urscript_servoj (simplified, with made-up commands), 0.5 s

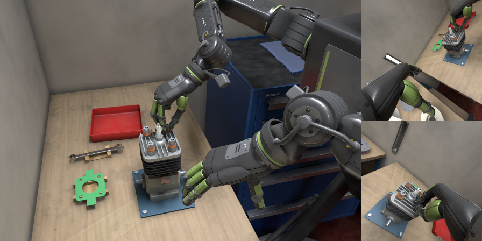R joints 117 62 -123 137 45 -69 91, 436 -223 203, 15 -1 -99, 99 -7 15, 2, tips 17 38 124, 25 54 126, 6 56 125, -10 40 62, -21 40 55. L joints 101 51 -87 118 83 -65 33, 452 111 276, 0 0 -100, -78 62 0, 96, tips 15 12 123, 21 -106 124, 4 -106 125, -13 -107 122, -28 -104 102. Torso joints 432. Base. Camera 667 438 706, -31 -76 -57, -93 38 0
right: servoj([2.0481, 1.0742, -2.1510, 2.3895, 0.7784, -1.2017, 1.5895])
right: rq_move(248)
right: set_thumb([0.017, 0.038, 0.124])
right: set_index([0.025, 0.054, 0.126])
right: set_middle([0.006, 0.056, 0.125])
right: set_ring([-0.010, 0.040, 0.062])
right: set_little([-0.021, 0.040, 0.055])
left: servoj([1.7645, 0.8820, -1.5184, 2.0567, 1.4414, -1.1324, 0.5719])
left: rq_move(0)
left: set_thumb([0.015, 0.012, 0.123])
left: set_index([0.021, -0.106, 0.124])
left: set_middle([0.004, -0.106, 0.125])
left: set_ring([-0.013, -0.107, 0.122])
left: set_little([-0.028, -0.104, 0.102])
set_torso([0.432])
set_base([0.000, 0.000, 0.0000])

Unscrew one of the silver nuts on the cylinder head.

right: servoj([2.1128, 1.3202, -2.2447, 2.2301, 1.2158, -0.5664, 0.4919])
right: rq_move(255)
right: set_thumb([0.016, 0.055, 0.117])
right: set_index([0.022, 0.044, 0.122])
right: set_middle([0.006, 0.050, 0.122])
right: set_ring([-0.010, 0.041, 0.058])
right: set_little([-0.021, 0.040, 0.053])
left: servoj([1.7642, 0.8796, -1.5186, 2.0516, 1.4431, -1.1329, 0.5687])
set_base([0.000, 0.000, 0.0002])
